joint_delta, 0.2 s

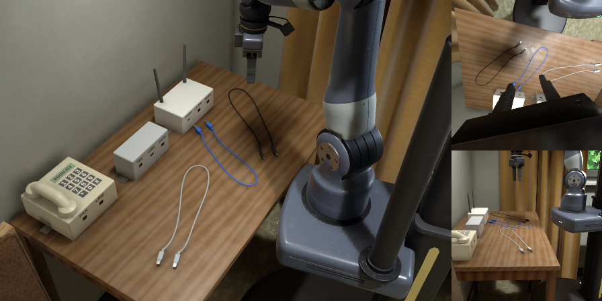R joints 38 14 97 2 72 -53, 342 -210 1065, -2 6 -100, -25 97 6, 53. Torso joints 523. Camera 64 867 1842, 22 -69 -69, -95 -32 2

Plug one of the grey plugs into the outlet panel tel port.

R419503541516480474463
